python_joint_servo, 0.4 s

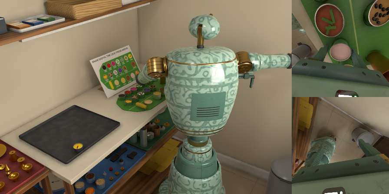R joints 36 87 -44 128 107 -95 69, 339 -389 92, 0 0 -100, 0 -100 0, 110. L joints 60 16 -57 83 96 -127 24, 517 96 36, -1 0 -100, 96 29 -1, 71. Torso joints 304. Base. Camera -1391 404 994, 88 -6 -47, -8 -100 -3
right.servo_j([0.630, 1.521, -0.764, 2.237, 1.859, -1.652, 1.212])
right.gripper.move(0.110)
left.servo_j([1.048, 0.285, -1.002, 1.447, 1.674, -2.220, 0.411])
left.gripper.move(0.071)
torso.move(0.304)
base.move(0.000, 0.000, 0.000)

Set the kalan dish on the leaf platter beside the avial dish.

right.servo_j([0.633, 1.525, -0.761, 2.240, 1.865, -1.654, 1.214])
left.servo_j([1.093, 0.310, -1.000, 1.512, 1.784, -2.316, 0.512])
torso.move(0.303)
